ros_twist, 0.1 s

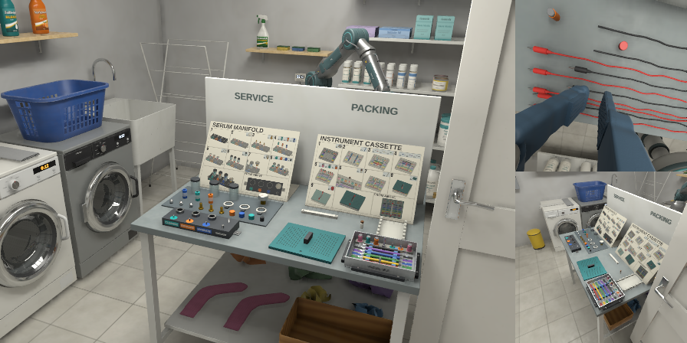R 616 -12 98, -1 0 -100, -80 -60 0, 19. Base. Camera 2177 -1507 786, -83 43 -37, 45 89 2

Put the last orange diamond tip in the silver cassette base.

twist: {linear: {x: 0.250, y: -0.028, z: -0.047}, angular: {x: -0.08, y: 0.04, z: 0.19}}
gripper: {position: 0.019}
cmd_vel: {linear: {x: 0.000, y: 0.000}, angular: {z: 0.00}}
